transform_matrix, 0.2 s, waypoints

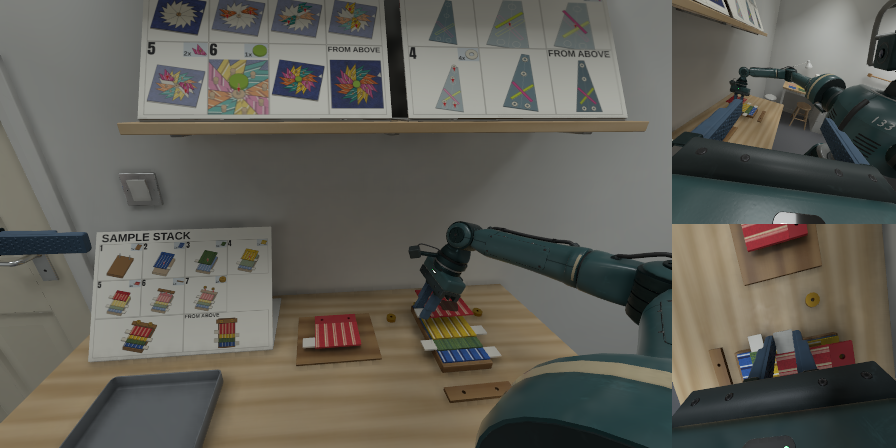R 409 -514 88, 16 30 -94, 88 -48 0, 25. L 397 61 414, -39 -92 -7, -92 39 3, 110. Base. Camera 106 -52 535, 76 -51 -39, -56 -83 0
right matrix: 0.451 0.878 0.163 0.409 0.825 -0.479 0.299 -0.514 0.340 0.000 -0.940 0.088; gripper: 0.025
left matrix: -0.001 -0.920 -0.392 0.397 -0.075 0.391 -0.918 0.061 0.997 0.028 -0.069 0.414; gripper: 0.110
base: 0.000 0.000 0.000

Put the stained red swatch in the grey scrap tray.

right matrix: 0.451 0.877 0.162 0.409 0.825 -0.480 0.298 -0.511 0.340 -0.001 -0.941 0.088; gripper: 0.017
